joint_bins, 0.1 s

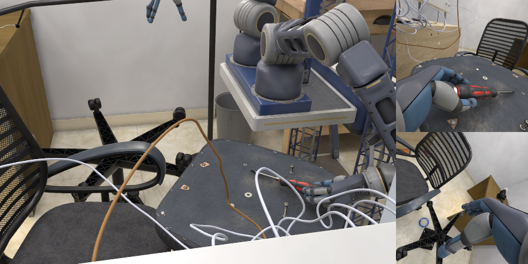R joints -19 -14 10 132 -29 32 50, 521 8 951, 0 0 -100, 100 0 0, 81, tips 13 -10 103, 18 89 104, 3 90 105, -11 90 102. L joints 82 64 -31 93 -106 -99 86, 265 558 705, 48 -70 -53, -82 -57 0, 25, tips 12 -18 104, 20 -56 105, 6 -55 105, -8 -34 51. Torso joints 360. Camera 650 1224 1289, -16 -84 -51, -98 18 1

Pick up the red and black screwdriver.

128 128 128 128 128 128 128 255 128 128 128 128 128 128 128 128 128 128 128 128 126 124 127 132 127 128 129 34 128 128 128 128 127 129 128 128 128 128 127 127 128
